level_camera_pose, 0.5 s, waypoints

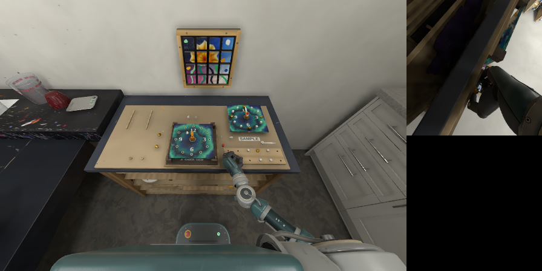R 162 618 334, 46 18 87, -88 0 47, 6, tips 17 32 106, 19 60 107, 6 45 66, -10 42 58, -22 41 52. Base. Head 0 54. Camera 1454, 0 81 59, 100 0 0
R541655334546518587412500547006t500500500i500500500m500500500r500500500l500500500 B500500500 E500500

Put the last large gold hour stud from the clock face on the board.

R540656334546518587412500547002t500502499i501496498m500500499l501500500
